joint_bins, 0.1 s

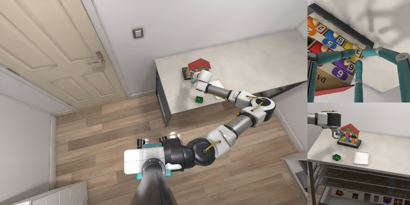R joints 89 68 -120 108 45 -43 -30, 636 -414 123, 51 -4 -86, -4 100 -7, 16, tips 0 -15 199, 13 7 199, -13 7 200. Torso joints 505. Base. Camera 31 -17 1154, 36 -3 -93, -9 -100 -1

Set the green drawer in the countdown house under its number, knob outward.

128 125 129 130 133 115 149 24 128 128 128 128 128 128 128 128 128 129 128 128 128
